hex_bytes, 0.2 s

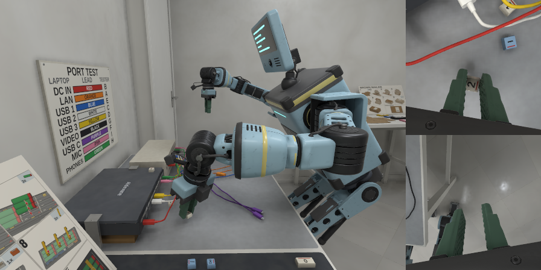R 23 190 1309, -3 100 -1, -33 0 94, 23. L -55 361 560, -24 94 23, 69 0 73, 18. Base. Camera 398, -1 25 97, 100 3 0

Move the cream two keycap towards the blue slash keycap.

800800800800800800CA876F7B17CC6E1802B24E30800800800
